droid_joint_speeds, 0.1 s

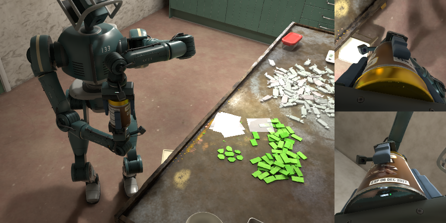R joints 36 -14 -50 58 19 88 -150, 432 86 309, -1 -1 100, -98 18 -1, 76. L joints 118 28 -97 96 115 -94 59, 433 89 291, -1 -1 -100, -14 -99 1, 84. Torso joints 326. Camera 1391 68 1060, -76 16 -63, 19 98 2

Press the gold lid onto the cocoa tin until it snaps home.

[0.00, 0.00, 0.00, 0.00, 0.00, 0.00, 0.00, 0.40, 0.01, 0.00, 0.01, 0.00, 0.01, -0.01, 0.00, 0.33, 0.000]
